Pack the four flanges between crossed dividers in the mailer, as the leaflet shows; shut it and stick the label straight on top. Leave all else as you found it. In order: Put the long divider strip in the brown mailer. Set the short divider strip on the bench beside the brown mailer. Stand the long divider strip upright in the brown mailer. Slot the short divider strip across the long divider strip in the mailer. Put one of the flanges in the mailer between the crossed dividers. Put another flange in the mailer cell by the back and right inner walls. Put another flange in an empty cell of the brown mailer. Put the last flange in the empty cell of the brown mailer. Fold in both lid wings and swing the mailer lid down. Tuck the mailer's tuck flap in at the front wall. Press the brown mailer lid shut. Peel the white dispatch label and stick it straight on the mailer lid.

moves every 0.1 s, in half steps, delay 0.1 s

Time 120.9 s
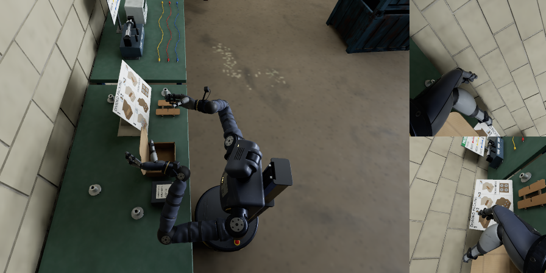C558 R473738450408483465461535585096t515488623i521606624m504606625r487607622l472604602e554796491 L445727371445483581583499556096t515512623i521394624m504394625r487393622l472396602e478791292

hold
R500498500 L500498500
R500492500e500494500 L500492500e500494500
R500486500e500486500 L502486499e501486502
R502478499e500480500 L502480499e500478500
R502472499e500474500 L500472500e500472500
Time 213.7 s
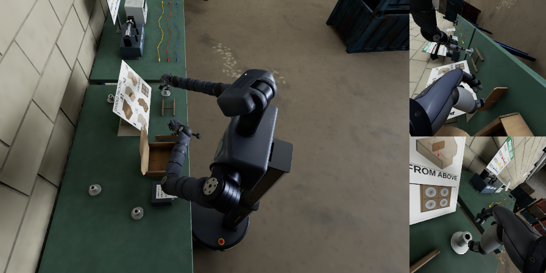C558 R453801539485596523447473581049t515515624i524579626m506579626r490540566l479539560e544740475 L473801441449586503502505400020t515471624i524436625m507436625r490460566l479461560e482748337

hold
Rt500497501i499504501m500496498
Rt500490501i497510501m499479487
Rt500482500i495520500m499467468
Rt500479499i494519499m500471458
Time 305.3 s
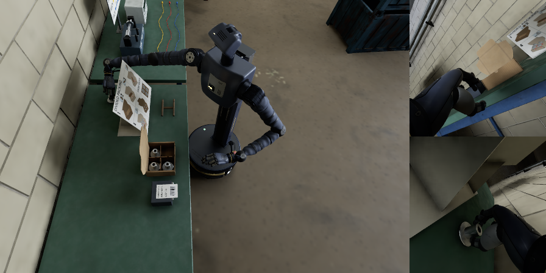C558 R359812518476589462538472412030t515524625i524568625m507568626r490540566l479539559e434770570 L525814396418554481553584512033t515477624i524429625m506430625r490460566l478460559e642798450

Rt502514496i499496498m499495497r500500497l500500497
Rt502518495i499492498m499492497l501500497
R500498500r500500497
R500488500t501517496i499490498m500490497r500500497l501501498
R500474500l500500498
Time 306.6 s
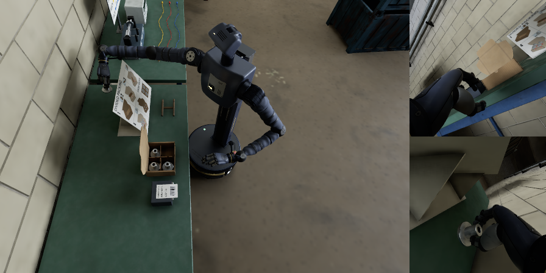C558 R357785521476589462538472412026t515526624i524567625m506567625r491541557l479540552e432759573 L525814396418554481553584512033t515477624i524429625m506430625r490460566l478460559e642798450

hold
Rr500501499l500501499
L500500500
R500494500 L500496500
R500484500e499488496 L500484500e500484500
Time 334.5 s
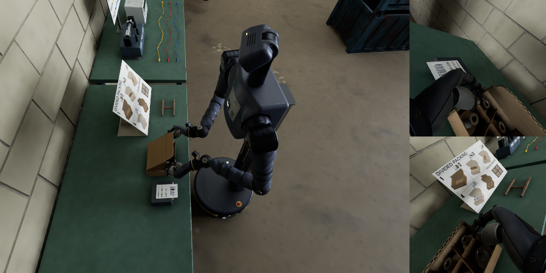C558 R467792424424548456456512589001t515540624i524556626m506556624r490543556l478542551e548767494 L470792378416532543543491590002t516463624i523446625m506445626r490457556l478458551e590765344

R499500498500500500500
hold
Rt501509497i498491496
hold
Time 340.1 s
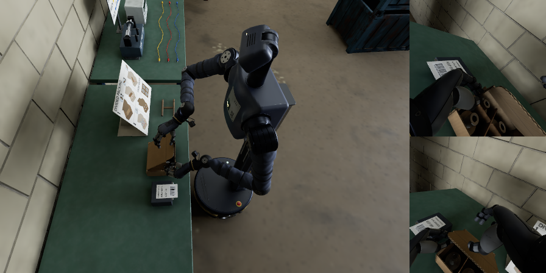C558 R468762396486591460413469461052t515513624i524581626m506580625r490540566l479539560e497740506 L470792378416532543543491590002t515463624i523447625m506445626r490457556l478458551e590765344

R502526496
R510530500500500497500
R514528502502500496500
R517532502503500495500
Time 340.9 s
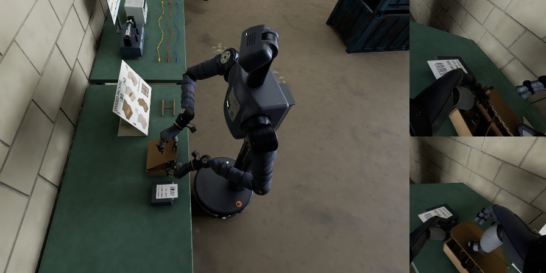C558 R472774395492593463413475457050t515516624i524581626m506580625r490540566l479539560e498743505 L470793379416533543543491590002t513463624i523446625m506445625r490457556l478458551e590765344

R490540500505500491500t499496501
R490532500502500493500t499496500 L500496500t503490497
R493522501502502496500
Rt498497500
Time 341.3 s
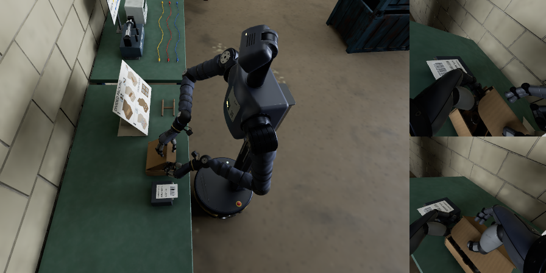C558 R470781395498594466412482456053t517513625i524581626m506580625r490540566l479539560e498743504 L470793379416533544543491590002t513463624i523446625m506445625r490457556l478458551e590765344

Rt497499500 Lt503490497i499508497
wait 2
Rt497501500
Rt497502499 Lt501495498i499504498
Lt499500500i499500500m500499500
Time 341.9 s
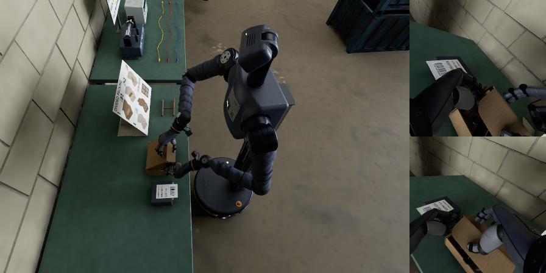C558 R470782395498594466411483457055t516511624i524581626m506580625r490540566l479539560e498743503 L470793379416533544543491590003t514464624i524447625m506445625r490457556l478458551e590765344

Rt496503499 Lt500501500i500498500m500498500
Lt500502500i500497500m500497500
Rt496503500 Lt501503500i500496500m500496500
Lt501508500i500491500m500491500r500501502l500501501
Rt496504500 Lt501509500r500503503l500500503
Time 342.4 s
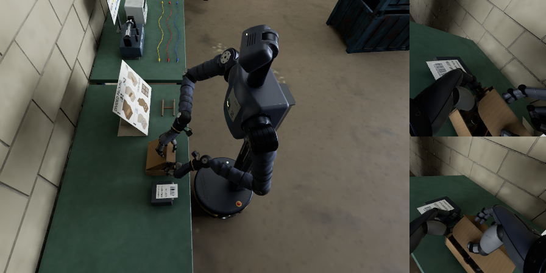C558 R470782395498594466411483457054t515511624i524581626m506580625r490540566l479539560e498743503 L470793379416532544543491590009t514466624i524443625m506442625r490457556l478458551e590765343

Lt502510500i500494500r500502506l500501504
Rt498505500 Lt502508500r500501504
Lr500500503l501502505
Rt500505500 L504504502495502497500r500500502l501502503
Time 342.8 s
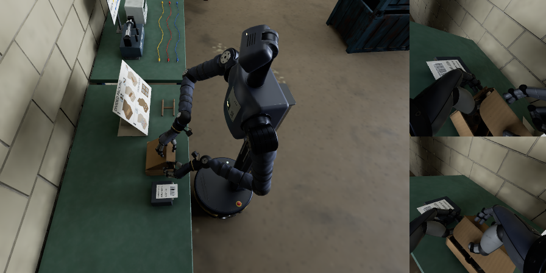C558 R470782395498594466411483457054t513512624i524581626m506580625r490540566l479539560e498743503 L470793378416533544544491590023t514473624i524435625m506435625r490460561l478459555e590765343

L514510502485506494500r500500502l501501503
Rt501506500 L519516498477510490500t502502500i500499500r500500502
L517518492473512488500t500497500r500500502l500500502
Rt501506500 L507514489470514488500t499495500r500500502
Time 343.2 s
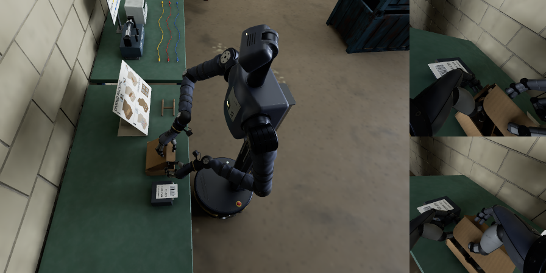C558 R470782395498594467411483457053t513512624i524581626m506580625r490540566l479539560e498743503 L473795379420540544547498588027t516477624i524435625m506435625r490460563l479461558e591764341

L497506490470514488500r500500502
L491502489470514488500e473492463
Rt501505500 L487500487470514488500
Rt501505500 L486500488470516488500
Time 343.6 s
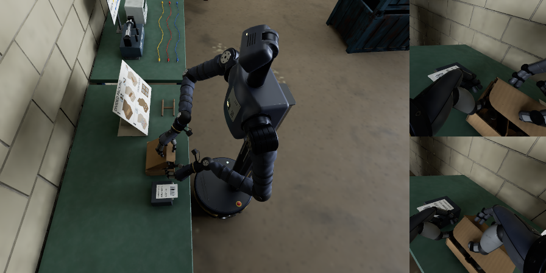C558 R470782395498594467411483457052t514513624i524581626m506580625r490540566l479539560e498743503 L473797376428556541556512582023t515472624i524434625m506435625r490460566l478461560e588763334

L489500489470514488500
L490502490471514489500
L488504491474512490500
L492510493480510490500
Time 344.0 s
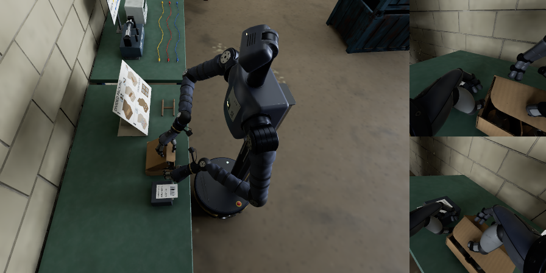C558 R470782395498594467412483457051t515514625i524581626m506580625r490540566l479539560e498743503 L471798374439572533567525570023t515472624i524434625m506435625r490460566l478461560e581761327

L497518500
R496506501t500504499e496496501 L500522503
R491514502500502500500 L501522504
R490522503498504501500t500503499 L498516501
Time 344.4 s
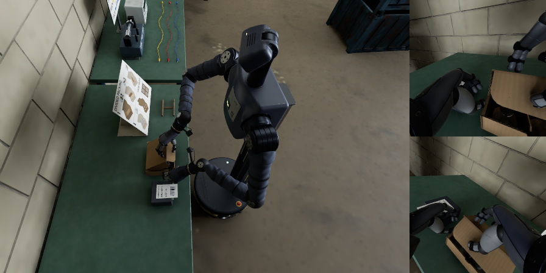C558 R470783395498594467412483457051t516514624i524581626m506580625r490540566l479539560e497743503 L471802373442576530570527566022t515472624i524434625m506435625r490460566l478461560e580761327

R490526503497504505500 L498512501
R492530503494504512500 Lt499503501
R495532504492502519500 Lt498504501
R498532504492502522500t498503500 Lt498506502
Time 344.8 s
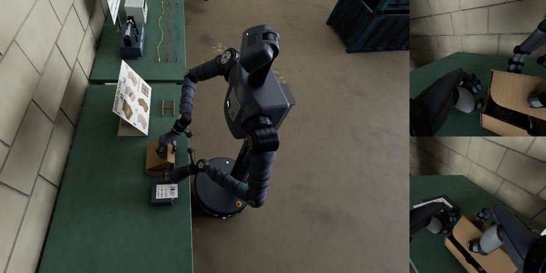C558 R469788396493593464412477459052t517513624i524581626m506580625r490540566l479539560e503747504 L471803374442575531570527566019t517468623i524434625m506435625r490460566l478461560e580761328

R501528504494502518500 Lt497506502
R500520503494500512500 Lt497507502
R494512502t497503501 Lt496508502
Lt496509502
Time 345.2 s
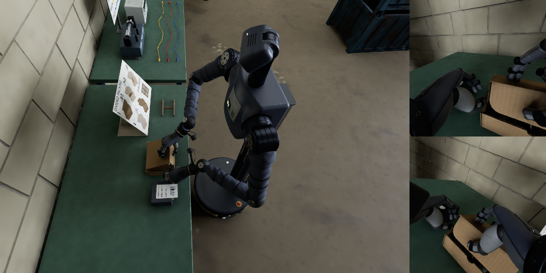C558 R470792396483590460414467460052t517514624i524581626m506580625r490540566l479539560e508750505 L471803374442575531570527566019t517468624i524434625m506435625r490460566l478461560e580761328

Rt496503500 Lt496509502
Rt496504500 Lt496510502
R491506502
R489514506500498503500 Lt495511501
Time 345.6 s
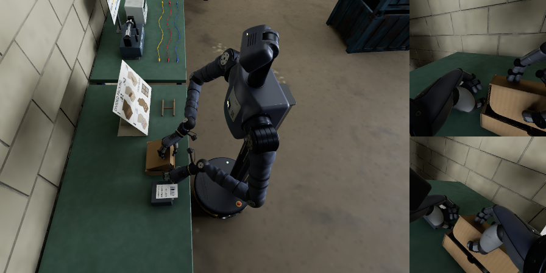C558 R470792396483590459415466460052t516513625i524581626m506580625r490540566l479539560e508750505 L471803373442575531570527566019t516469624i524434625m506435625r490460566l478461560e580761328

R491522507496496508500t496504499 Lt495511501
R496526508494498515500 Lt495512501
R503524508492500519500e538518506 Lt494512501
R511522507492500519500e541520506
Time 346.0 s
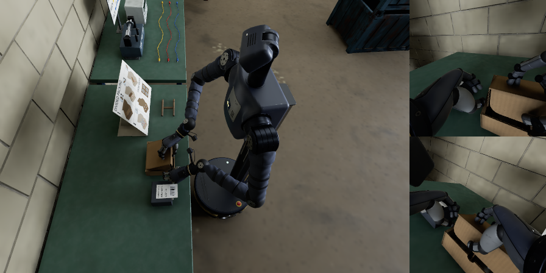C558 R470795397479588457417461460052t516514625i524581626m506581626r490540566l479539560e512752507 L470803373442575531570527566021t516470624i524434625m506435625r490460566l478461560e580761328

R514516505498500507500t497502500e525512503 Lt494511501
R511510501507500487500e490496497
R509508498513500472500m500496499e462482494 L500504500
R510512500515500468500t501499500m500495499e454478490 L500500497
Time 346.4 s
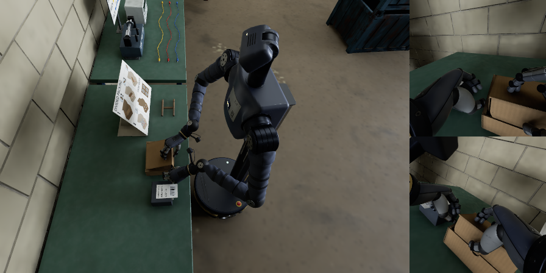C558 R472798397478588457418460460052t512516624i524581626m506585626r490540566l479539560e513752507 L470803373442575531570527566022t516471624i524434625m506435625r490460566l478461560e580761328

R513522500515500470500t503498500m500493499 L504490489t494511501e499492483
R510522500510500480500t503497500m500493499 L508476478t495509501
R510524500506498488500m500493500 L517464464498500501500t500499500
R508524501m500494500 L529462452497500502500t504492499
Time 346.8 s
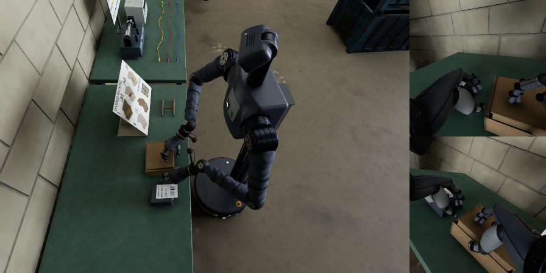C558 R475802398494593465412478457052t515514624i524581626m506581625r490540566l479539560e508751505 L471799370442576530570527566032t510482625i524434625m506435625r490460566l478461560e581758322

R506518501 L531468453492504503500t505491499
L528476465485508507500
R503502500 L521482478477510510500t502497500e517478474
R501492502m500498500 L517490492471510512500e513486485
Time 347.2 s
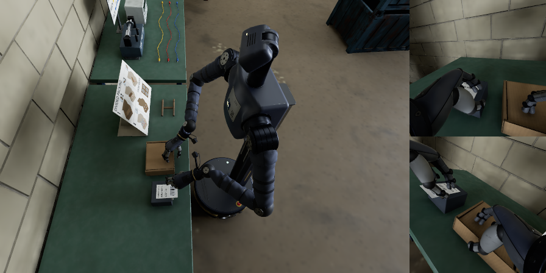C558 R476804398495594465412479457052t515513624i524581626m506579625r490540566l479539560e509751505 L478793361441576526571535561024t515473624i524434625m506435625r490460566l478461560e587752314

R497478505498500501500 L516494498470512513500
R487464513498496507500m500502501 L518500501470514513500
R475462527497492515500m500503501 L522506503473514514500
R461470544496488524500 L527510502473514514500
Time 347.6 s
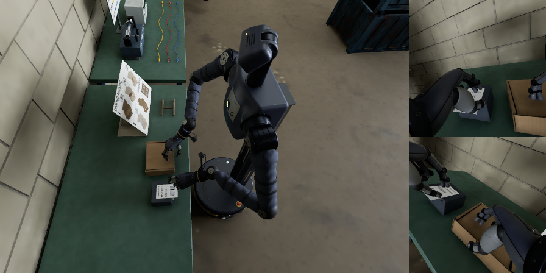C558 R474799399493593464414476455051t515513624i524581626m506578625r490540566l479539560e508748509 L481792360435575515572553544023t515472624i524434625m506435625r490460566l478461560e590750313

R451478554493484531500m500502500 L532516502471514515500
R448480556492482532500e516470556 L536522500472516517500
R446480558492484532500e522474551 L538524496475518517500
R448480556492484532500e535486544 L539522488476518519500
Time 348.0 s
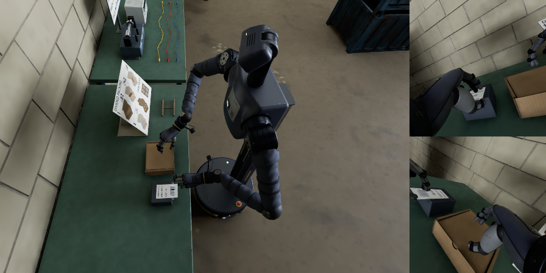C558 R463794410477588458427456447052t515513624i524581626m506580626r490540566l479539560e511742520 L488795360428569508569568523023t515472624i524434625m506435625r490460566l478461560e594747311

R451480554492484532500e549502533 L536520477479520519500
R451480551492484532500e565524518 L528518468483522521500
R457484546494486528500 L519518462486522521500
R467492539496488521500 L512524463488520520500
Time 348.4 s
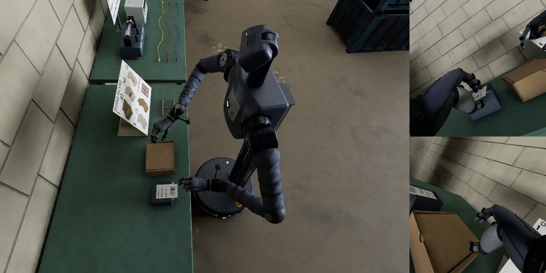C558 R452789421463578450446438443053t515513624i524581626m506580625r490540566l479539560e523745525 L495799355420559510560580503023t515472624i524434625m506435625r490460566l478461560e592742305

R478496527498494514500 L507524467491518517500
R490498513e537526479 L503520475493514513500
Re516512488 L500514484496508508500
R499500498498500501500e503504495
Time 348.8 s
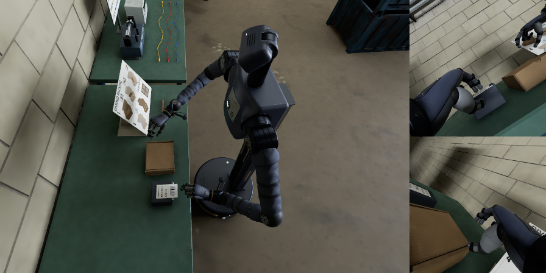C558 R448788426459575448454433441053t515513624i524581626m506580625r490540566l479539560e532751521 L496803349415551516550586491023t515472624i524434625m506435625r490460566l478461560e588742303

Re499502498
hold
hold
L483500498
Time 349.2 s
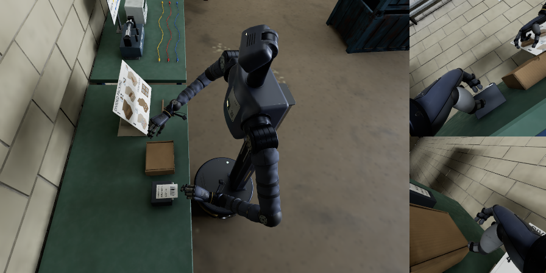C558 R448788426459574447455433441053t515513624i524581626m506580625r490540566l479539560e532752521 L496804349415550517549586490023t515472624i524434625m506435625r490460566l478461560e588742303

L465500497
L456500499
L459500499
L468500498
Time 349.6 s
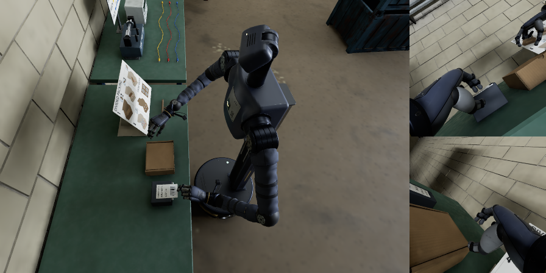C558 R448788426459574447455433442053t515513624i524581626m506580625r490540566l479539560e532752521 L489804348415550517549586490023t515472624i524434625m506435625r490460566l478461560e584744305

L478500497
L489500499
hold
hold
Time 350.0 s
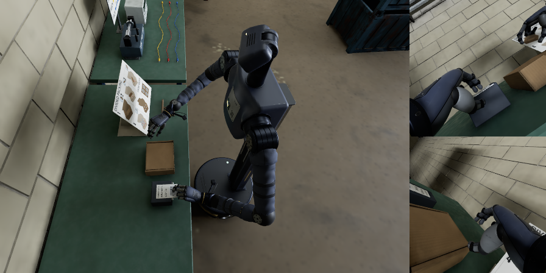C558 R448788426459574447455433442053t515513624i524581626m506580625r490540566l479539560e532752521 L485804348415550517549586491023t515472624i524434625m506435625r490460566l478461560e582745305

hold
Lt500495500i500504500m500505500
hold
Lt500495500
Lt500495500i500504500m500505500
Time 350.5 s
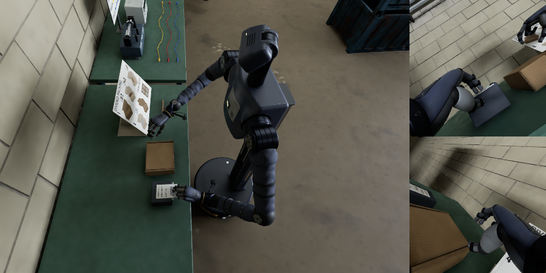C558 R448788426459574447455433442053t515513624i524581626m506580625r490540566l479539560e532752521 L484804348415550517549586491015t515468625i524438625m506439625r490460566l478461560e582745305

Lt500495500i500504500m500505500
Lt500495500i500504500m500505500
Lt500495500i500504500m500499500
Lt500495500i500504501
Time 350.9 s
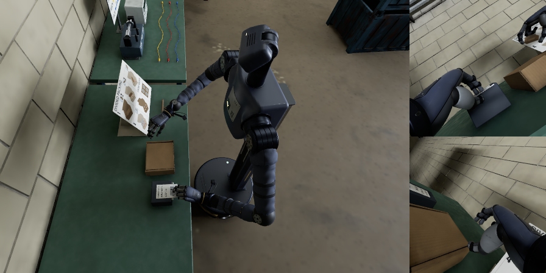C558 R448788426459574447455433442053t515513624i524581626m506580625r490540566l479539560e532752521 L485804348415550517549587491005t515462625i524442625m506442626r490460566l478461560e582745305

Lt500495500i500501500
Lt500498499i499501499m500504499l501500499
L498498501t500494497i499503498m500506498r500500498l501500498
L498490501t500494497i499505498m500506498r500500497l501500497
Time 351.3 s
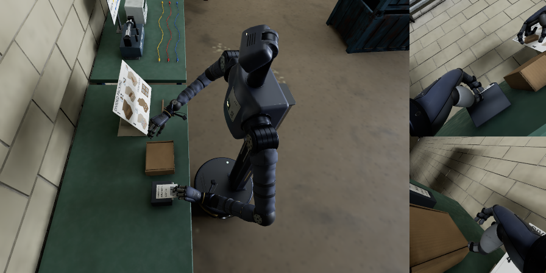C558 R448788426459574447455433442053t515513624i524581626m506580625r490540566l479539560e532752521 L485804348415550517549586491003t515459625i524442626m506441625r490460566l479461560e583745305

L500474500t501492497i499506498m500506498
L500452500t501492497i499506498m500506498r500500497l500500497
L499436511t501492497r500500497
L492432529t501491497l501500498
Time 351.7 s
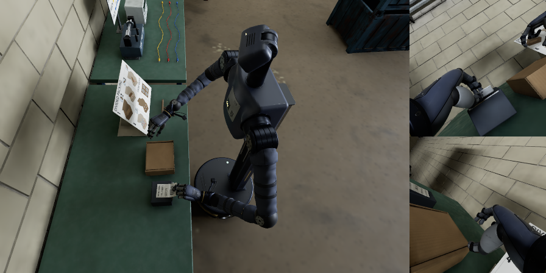C558 R448788426459574447454433442053t515513624i524581626m506580625r490540566l479539560e532752521 L484796348415551517550586490000t515457623i523445625m507445624r490460562l479461556e584742302

R501500502 L481444550500498500500t501492497r500500497l501499498
L470462569499496498500l501499498
L466478583r500499497l500500498
L462486588500498497500l500500498
